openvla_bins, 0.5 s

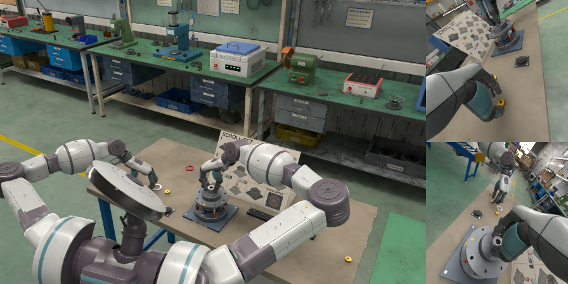R -8 201 1572, 0 87 49, -82 -28 50, 21, tips 21 37 153, 34 78 155, 8 80 154. L -338 222 1748, 1 87 50, -100 4 -5, 31, tips 21 -32 153, 34 -83 154, 9 -84 155. Base. Camera 1104, 0 -87 -50

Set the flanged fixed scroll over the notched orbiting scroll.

127 136 131 127 137 134 14 128 128 128 128 128 128 128 128 128 128 128 128 128 128 128 66 128 128 128 128 128 128 128 128 128 128 128 128
